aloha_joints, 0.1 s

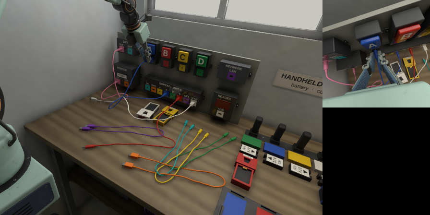R joints -39 42 -40 83 36 32 -12, 731 134 1035, 55 1 -83, 3 -100 0, 11. Torso joints 365. Base. Camera -10 -394 1307, 75 42 -52, 53 -84 8
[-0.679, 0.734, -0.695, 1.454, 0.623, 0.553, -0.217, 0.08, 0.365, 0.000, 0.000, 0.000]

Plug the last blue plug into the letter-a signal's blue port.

[-0.666, 0.746, -0.688, 1.435, 0.629, 0.551, -0.219, 0.04, 0.365, 0.000, 0.000, 0.000]
